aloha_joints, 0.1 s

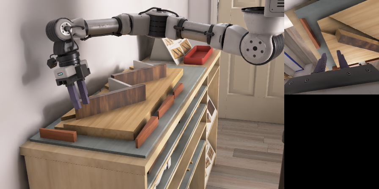R joints 18 97 -88 80 -72 98 67, 742 224 111, -22 1 -98, -8 -100 0, 34. Torso joints 611. Base. Camera 227 1092 477, 33 -89 -33, -94 -33 -3
[0.320, 1.697, -1.544, 1.395, -1.250, 1.710, 1.176, 0.30, 0.611, 0.000, 0.000, 0.000]

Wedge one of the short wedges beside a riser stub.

[0.187, 1.644, -1.588, 1.275, -1.279, 1.693, 1.096, 0.30, 0.611, 0.000, 0.000, 0.000]
